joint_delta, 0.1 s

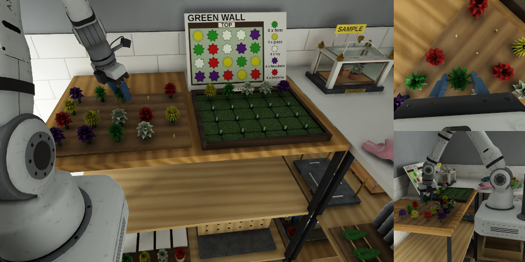R joints 2 28 122 -29 20 66, 541 -58 83, 20 -18 -96, -67 -74 0, 52. Torso joints 512. Base. Camera -199 -246 499, 78 -7 -62, -8 -100 2

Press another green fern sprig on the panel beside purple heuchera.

R534457489568542396488
